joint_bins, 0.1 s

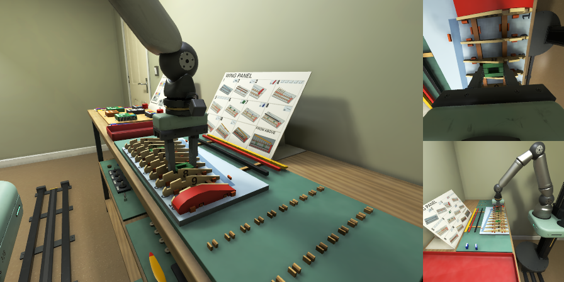R joints 6 19 4 121 -2 40 90, 461 -19 52, 0 0 -100, -100 1 0, 43. Torso joints 489. Camera 265 -420 250, 54 78 -30, 82 -57 1

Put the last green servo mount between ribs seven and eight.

128 129 128 129 128 126 128 76 128
